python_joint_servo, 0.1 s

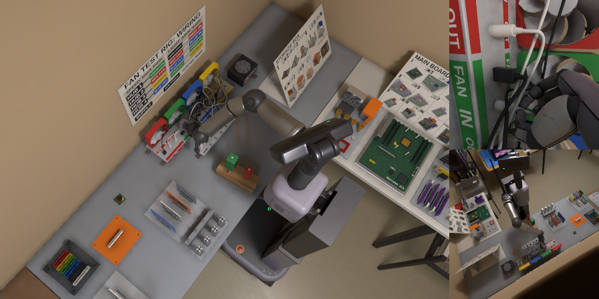R joints 95 10 42 80 -138 -56 76, 601 -75 855, 20 -54 -82, 95 31 3, 0, tips 14 32 90, 16 46 91, 5 37 58, -8 34 52. Torso joints 830. Base. Camera 73 456 2443, 19 -31 -93, -79 -61 5
arm.servo_j([1.656, 0.179, 0.726, 1.398, -2.414, -0.983, 1.319])
arm.gripper.move(0.000)
arm.move_thumb(0.014, 0.032, 0.090)
arm.move_index(0.016, 0.046, 0.091)
arm.move_middle(0.005, 0.037, 0.058)
arm.move_ring(-0.008, 0.034, 0.052)
torso.move(0.830)
base.move(0.000, 0.000, 0.000)

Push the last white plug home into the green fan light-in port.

arm.servo_j([1.622, 0.174, 0.716, 1.378, -2.457, -0.975, 1.362])
arm.move_thumb(0.015, 0.035, 0.088)
arm.move_index(0.017, 0.042, 0.090)
arm.move_middle(0.005, 0.037, 0.056)
arm.move_ring(-0.008, 0.034, 0.050)
